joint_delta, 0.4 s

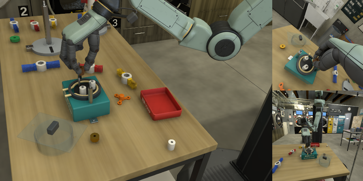R joints 27 28 92 21 -85 -29, 692 -213 136, 5 0 -100, 99 11 5, 10, tips 20 41 149, 31 69 150, 8 70 149, -13 49 72. Torso joints 650. Camera 837 472 567, -35 -72 -59, -92 39 8

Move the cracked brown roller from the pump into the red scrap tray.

R524437610565416432490t500511497i499495498m500496499r500502496
